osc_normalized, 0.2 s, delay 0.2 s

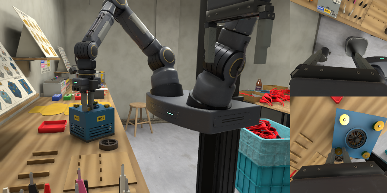R 457 -114 140, 0 0 -100, -85 -53 0, 22. L 299 439 343, 0 0 -100, 0 -100 0, 110. Base. Camera 654 744 337, -46 -87 -17, -88 47 2

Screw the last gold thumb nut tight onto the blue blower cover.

[-0.002, -0.001, 0.000, -0.004, 0.006, -0.003, 0.32, 0.000, 0.000, 0.000, 0.000, 0.000, 0.000, -1.00, 0.000, 0.000, 0.000]
